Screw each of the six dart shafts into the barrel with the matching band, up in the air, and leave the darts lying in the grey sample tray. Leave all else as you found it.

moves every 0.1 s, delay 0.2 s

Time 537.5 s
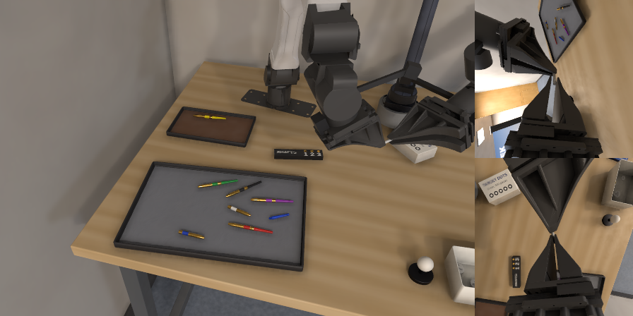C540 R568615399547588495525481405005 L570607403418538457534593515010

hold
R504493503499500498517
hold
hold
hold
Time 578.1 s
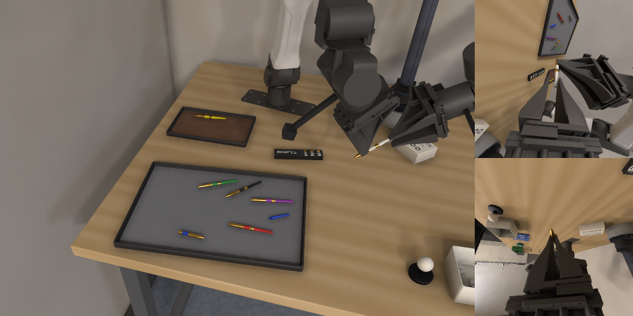C540 R561618395558581499474520595006 L571608403408538504462409485016

L494486503599456520500
L494486501599454522500
L495486499600452523500
L496490497600450523500
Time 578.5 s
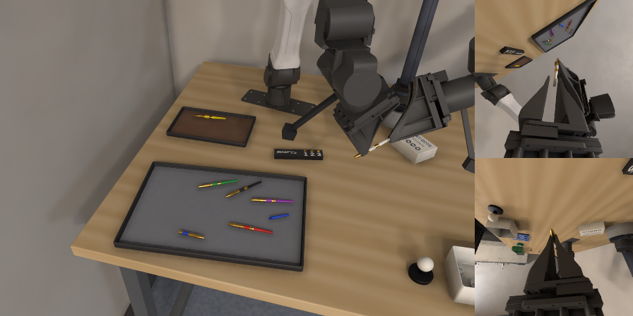C540 R561618395558581499474520595006 L571608404404527496488444418016

L497494495599449523500
L498496494599449523500
L498496493597449525500
L499498492596451525500
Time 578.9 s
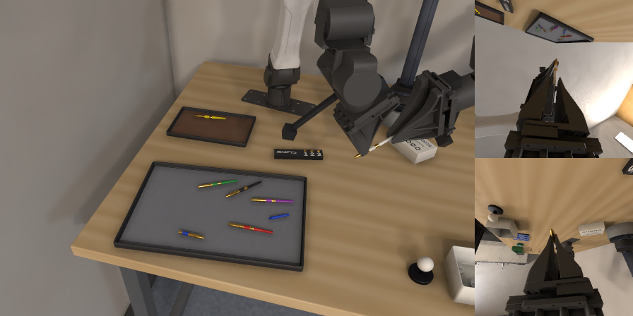C540 R561618395558581499474520595006 L570607404405522477527519406016

L500500491595452525500
L501501491595453526500
L502502492591456525500
L502502494574465520500
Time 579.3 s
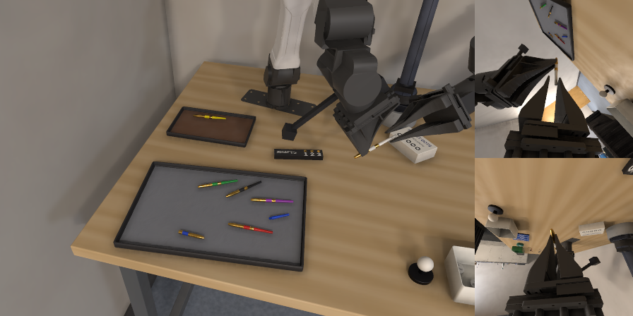C540 R561618395558581499474520595006 L570606404412529461544581461016

L501502497555476514484
hold
L500501498517493504500
L498495498490503499500
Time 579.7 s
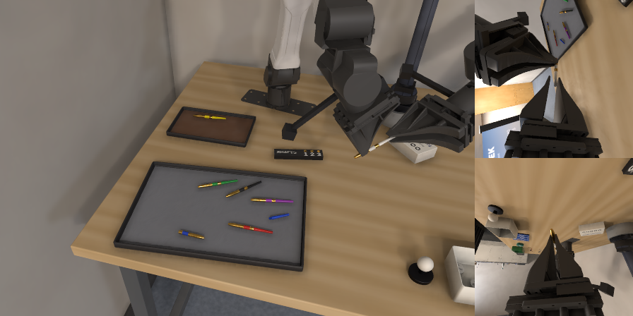C540 R561618395558581499474520595006 L570606403417538459531592523014

L496492497464513492500
L496491499442524487500
L496491500425532483500
L496491501414537480500
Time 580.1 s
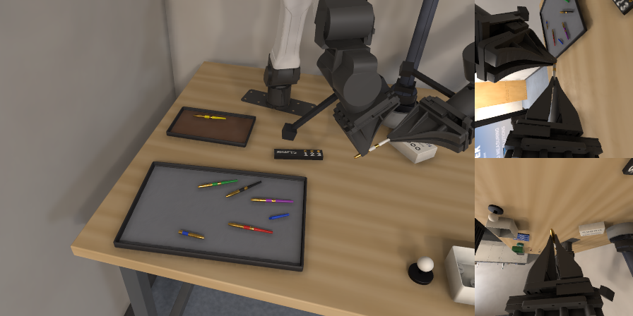C540 R561618395558581498474520595006 L570607403418540459531591528003

L496491502408541479500
L496491502405544479500
L497492503403546480500
L497492503401548481500
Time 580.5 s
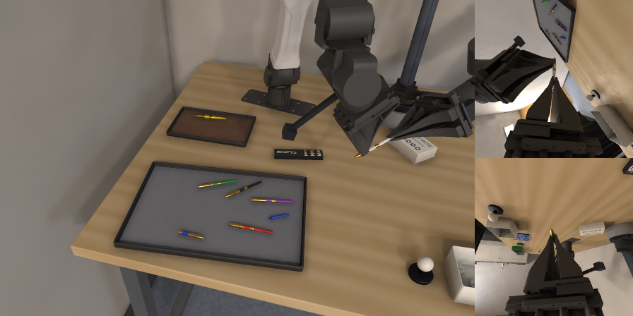C540 R561618395559581499474520595006 L570607403413529461544581461003

L497494504401549482500
L497498505400551482500
L498501505401552482500
L498502505401551483500
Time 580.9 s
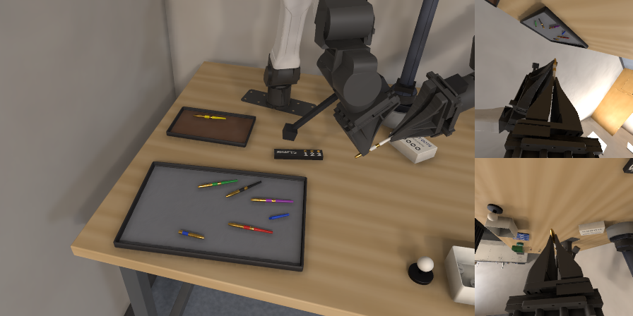C540 R561618395559581499474520595006 L570607404405522476528520406003

L498503505401551484500
L498503504402549485500
L499503503402548485500
L500504502402546485500
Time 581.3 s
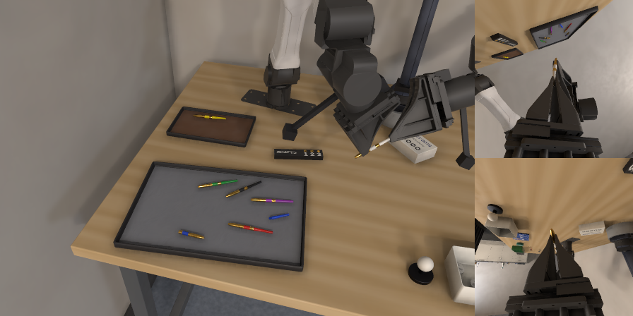C540 R561618395559581499474520595006 L570607404403525496489444418003

L501504500405542485500
L501503499423533487500
L501503498444523490500
L501502498
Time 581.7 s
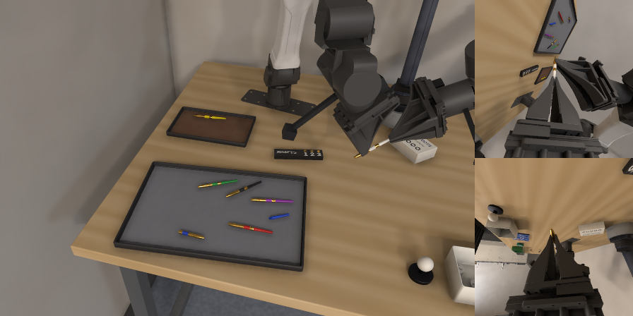C540 R561618395559581499474520595006 L570608403407537505463408487003

L501502498479508495500
hold
hold
L498499502518494502513
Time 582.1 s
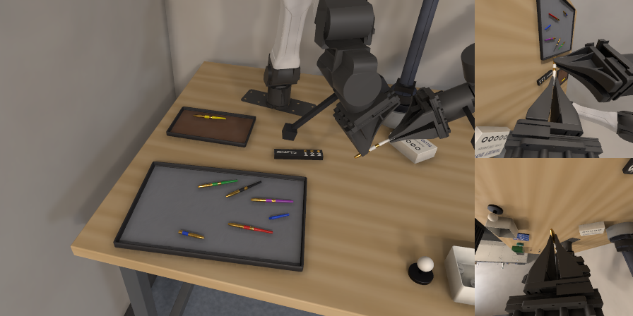C540 R561618395559581499474520595006 L571608403410543503459412525003

L496496504542486506500
L496495505564477510500
L495492505580469513500
L494489505589464516500
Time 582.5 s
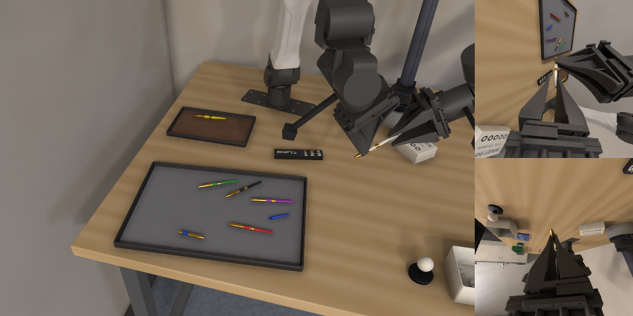C540 R561618395559581499474520595006 L571608403410543503458411517016

L494488504594461517500
L494487504597458518500
L494486502599456519500
L494486500599454521500
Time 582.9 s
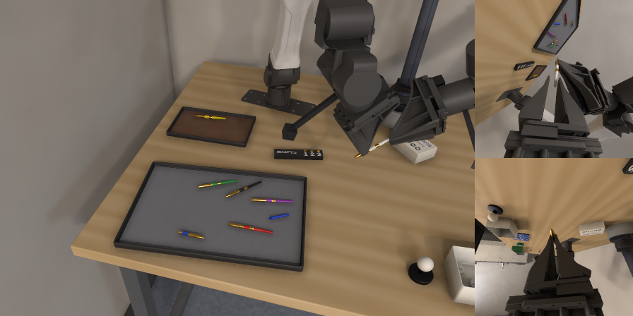C540 R561618395559581499474520595006 L571608404405532502472419448016

L494486498599452522500
L495489496599450522500
L497494495599448522500
L498496493598448523500
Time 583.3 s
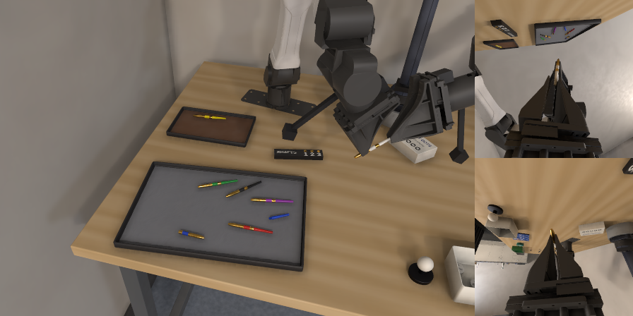C540 R561618395559581499474520595006 L571608404403524490502470405016

L498496492597448524500
L499498491596449525500
L500500491596451525500
L501502491595453526500
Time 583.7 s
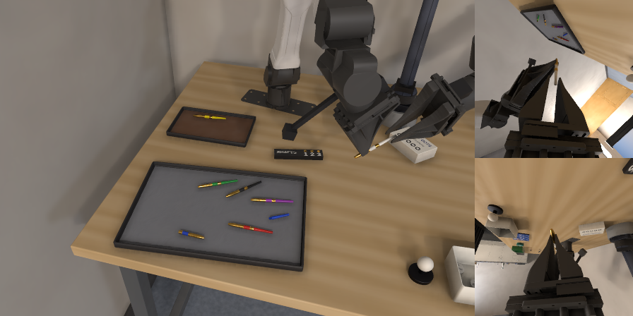C540 R561618395559581499474520595006 L570606404408524468540555427016

L502502491591456525500
L502503494575465520500
L502503497554476513484
hold
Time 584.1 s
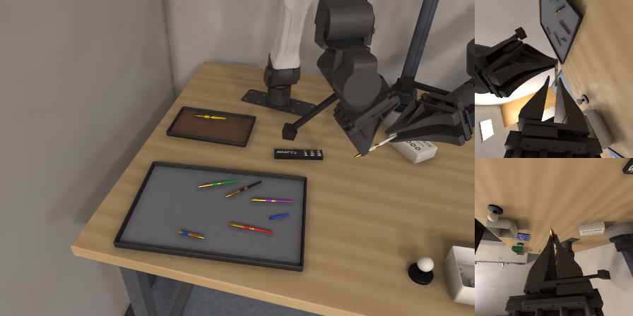C540 R561618395559581499474520595006 L570606403416534459537593501016

L500501498517492504500
L498496497490503498500
L497493497464513492500
L496492498442523487500
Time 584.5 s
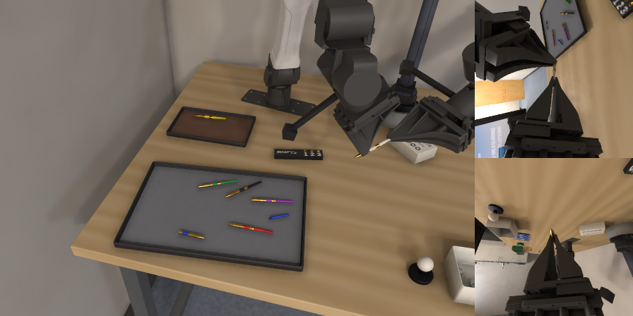C540 R561618395559581498474521594006 L570607403418541460527589536003

L496492500425532482500
L496491501415537480500
L496491502408541479500
L497491502405544480500
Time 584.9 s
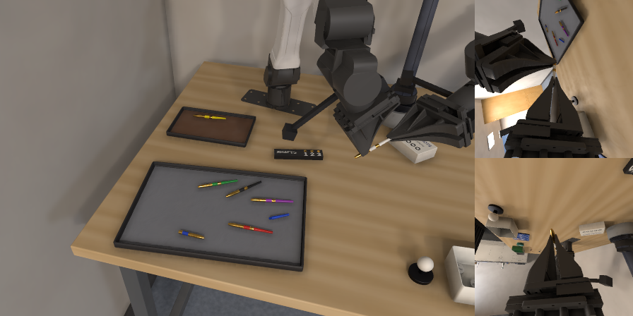C540 R561618395559581498474520594006 L570607403416535459539592498003

L497492502403546480500
L496492502401548481500
L496494503400550482500
L497498504400551482500
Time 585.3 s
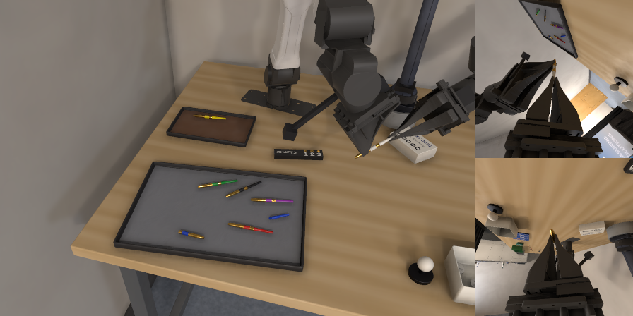C540 R561618395559581499474520594006 L570607404409525467541555428003

L499501505401552482500
L499503506401552483500
L499504505401552484500
L499504505402551485500
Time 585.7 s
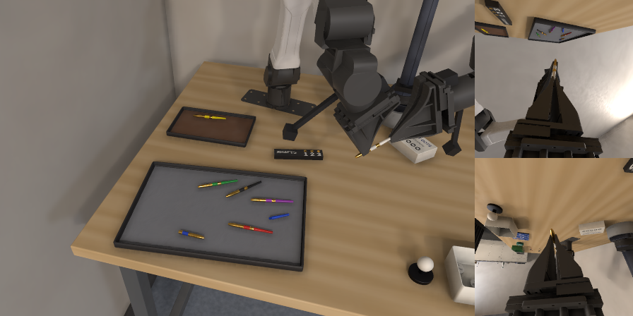C540 R561618395559581499474520595006 L571607404404522486509480402003

L499504504402550485500
R499498501 L500504503402547485500
L501504501405544485500
L502504500422534487500
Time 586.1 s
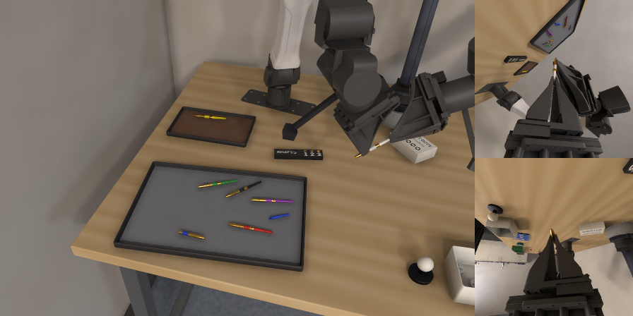C540 R561618395559581499474520595006 L570607403405530502473419447003

L502503498443524489500
hold
hold
L501503499487505496500
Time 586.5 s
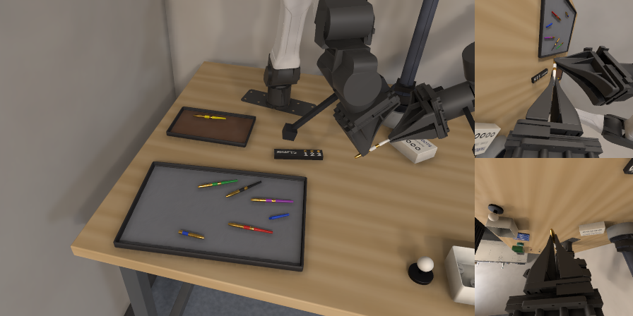C540 R561618395559581498474521594006 L571608403409541504460410514003

hold
hold
L501502499497501497523
hold
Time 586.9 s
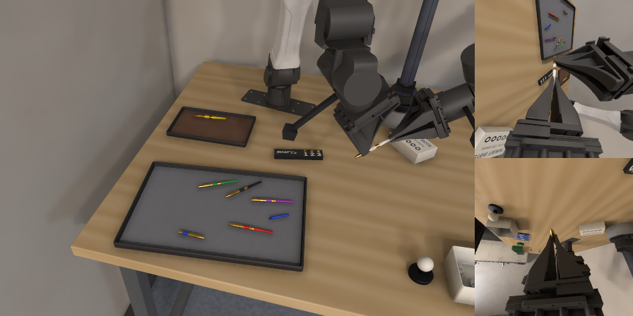C540 R561618395559581498474521594006 L571608403410544503459413527003

hold
hold
R497499502 L500499498499500499500
R488506500500498503500 L497494498500499501500
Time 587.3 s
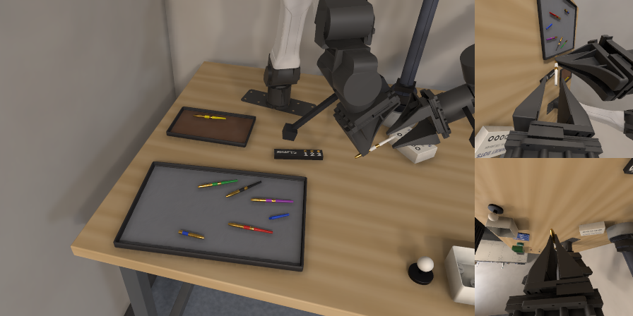C540 R561618395559581498474521594006 L571609403411545503458414529026

R474514497500498506500 L495489498504498504500
R452519489500498511500 L493487499515494506500
R428524481501501517500 L493485500530489509500
R408530475502504522500 L492484501548482511500
R397530472503506526500 L492483502563476514500
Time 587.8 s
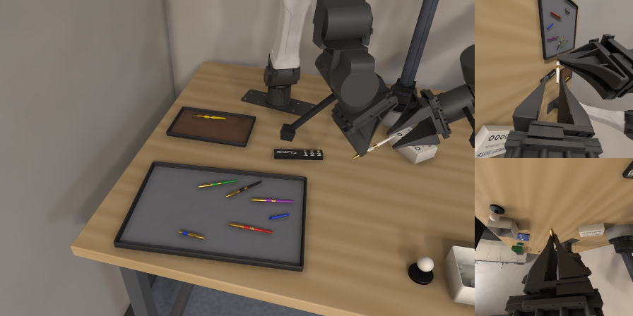C540 R558618395558582498473521594006 L571609403411545503457414527026

R393527473504506528500 L492484501573470515500
R392525477505506528500 L493484500579466516500
R391524483506506528500 L493484500581464517500
R390525489507506527500 L493484499580463517500
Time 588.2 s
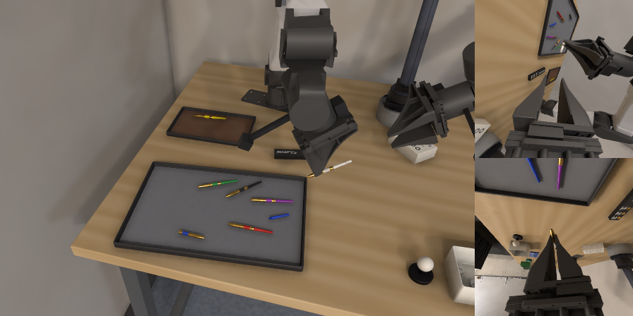C540 R535626388543590496477515596006 L571608403408538504461409487026

R392530490506507525500 L493483498579463518500
R398536490503507521500 L493483498576464519500
R425546493502506514500 L495488498569466518500
R455554498502504507500 L496494499559471515500
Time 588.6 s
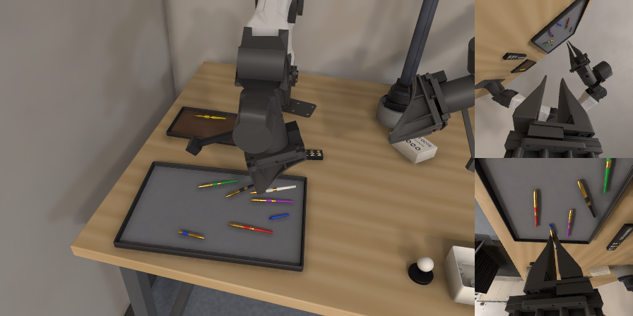C540 R508632382523597497483507598006 L571608403404528498482434427026

R480548503503501502500 L498498499
R497539510505500499500 L499502499526487506500
R503528510 L500505499514492503500
R502518507504499499513
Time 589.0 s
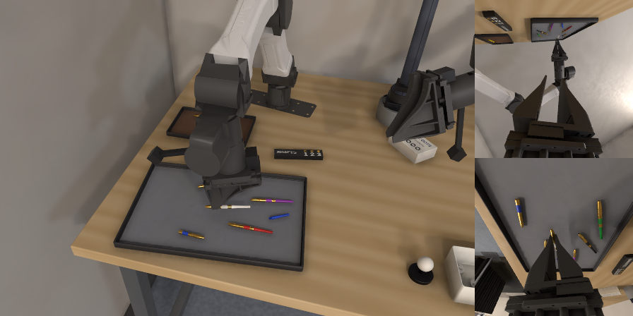C540 R491642382512599498489503599006 L570606403403521486510479403026

hold
hold
R502512507
hold
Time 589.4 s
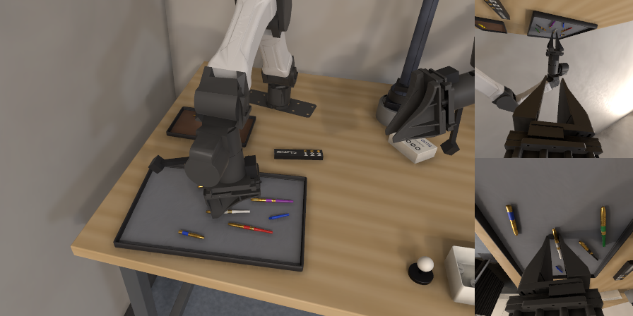C540 R491646383513599500489502599019 L570605404403519483515490402026

hold
R501496506502500499500 L498498498511494504500
R499481506502502499500 L495491497523488508500
R497467510503511500500 L496492496539481511500
R495458513504523501504 L497495496552474513500
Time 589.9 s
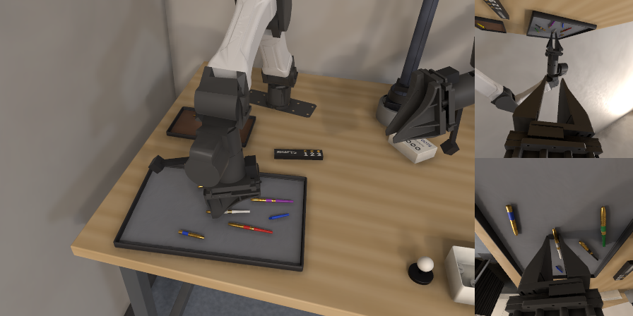C540 R491646383513599500489502599019 L570605403404519482516491402026

R498464514506543503500 L497495496561470515500
R503478517508563505500 L496495496566468517500
R510489521510574505500 L497495496569467518500
R516496522510580505500 L497496495569467518500
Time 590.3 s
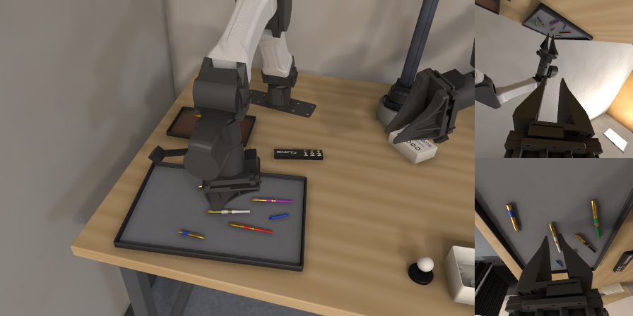C540 R490641384513599501498499600023 L570605403405519474530522407026

R521499517509582505500 L498497495569467519500
R526501511507581505500 L499498495568468519500
R529502506506580505500 L500501495567468518500
R531503504506580505500 L502506495566469517500
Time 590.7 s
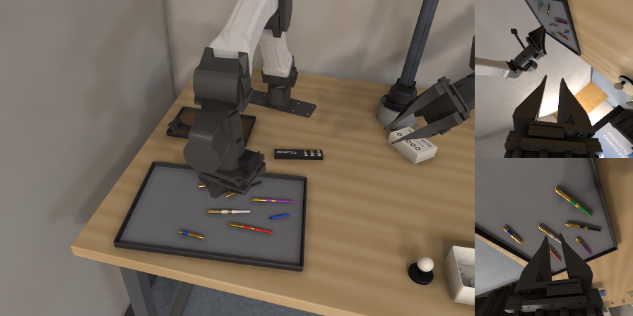C540 R492637389510599501552494585023 L569605403410524463542569441026

R533504500505580505500 L504510495560472515500
R534505495504580505500 L505512495553475512500
R535506490504580506500 L505513496538482507500
R535507486503580506500 L505514497524489503500
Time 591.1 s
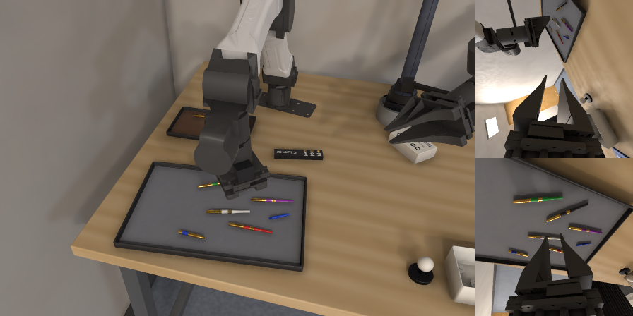C540 R498637391508600500589493545023 L569605403415531458539591488026

R534508481502580505500
R533508478502580505500
R530508474501579505500
R527510472501577505500 L504513499502498496500
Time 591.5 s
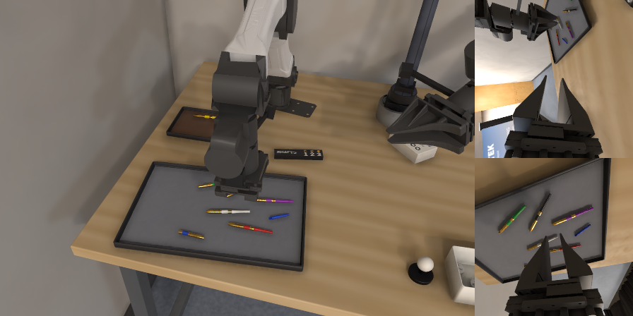C540 R508637391504600501597496477023 L570605402418537457529592525026

R523511471500570505500
R519511471500560504500
R514509477
R509508483499526502500
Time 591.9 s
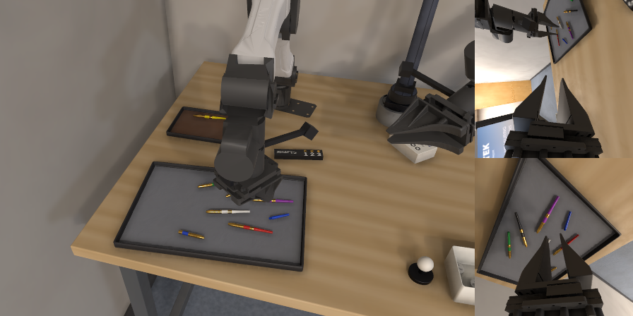C540 R515638386501600500566500425023 L570605402418538457528592527026

R504506488499514502500
R502505491
hold
hold
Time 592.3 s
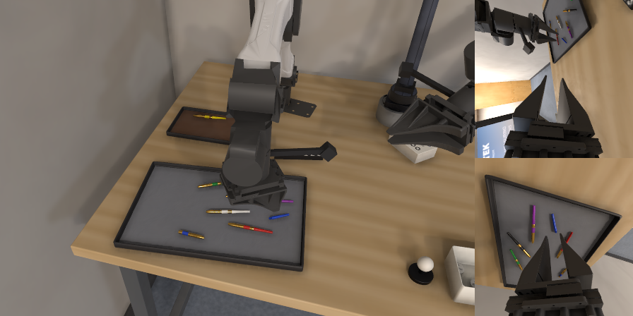C540 R518639382499600501539501408023 L570605402418538457528592527026

hold
hold
R500511497500500500500
R500517498
R502523496500500499500
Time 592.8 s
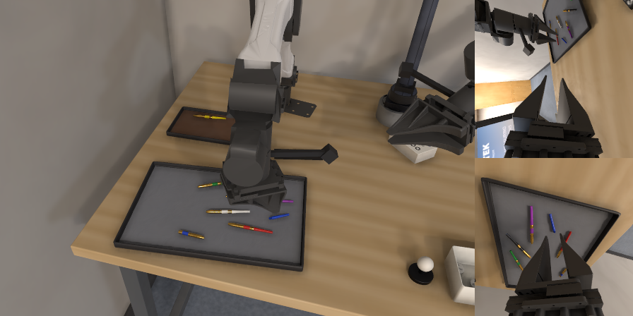C540 R518639382499600500537501407023 L570606402418538457528592527026

R505530496500500499500
R506534498501501498500
R506535500502501498500
R507532503503501498500
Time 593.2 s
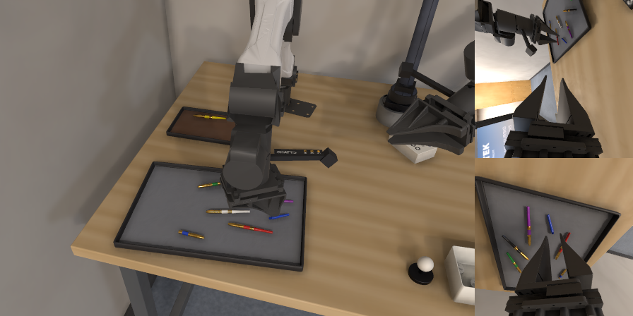C540 R518640381499600499537499407023 L570606402418538457528592527026

R507526505504500498500
hold
hold
R507515504503500498478
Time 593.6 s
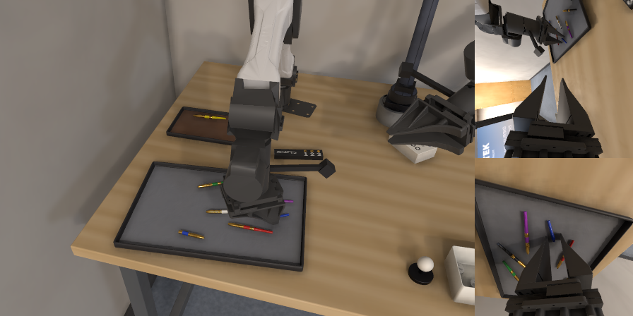C540 R518647381499600500537500407023 L570606402418538457528592527026

hold
hold
hold
hold
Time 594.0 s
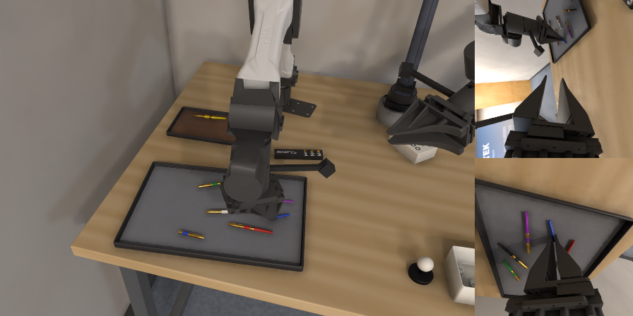C540 R518647382499600500537501407005 L570606402418538457528592527026

hold
R504497504502500499500 L500501498500499499510
R503481505501500499500 L497493498500500501500
R506465505501500497500 L496491499
R513451505500501494500 L496491499500500502500
R535440503496505487500
R559435503492509481500
